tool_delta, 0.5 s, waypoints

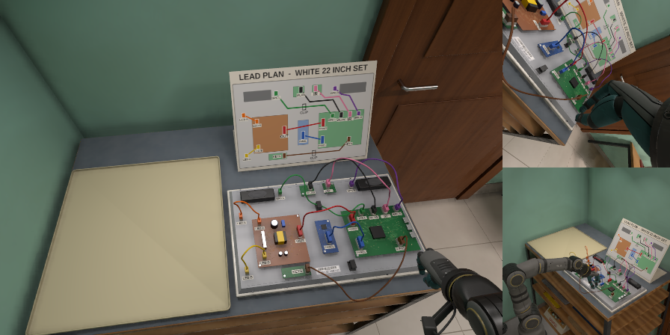R 355 618 177, 26 97 4, -13 0 99, 0, tips 12 31 105, 13 48 106, 5 37 62. Base. Camera 1601, 0 81 59, 100 0 0

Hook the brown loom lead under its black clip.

R503500510500500500501i500500500m500500500 B499499500
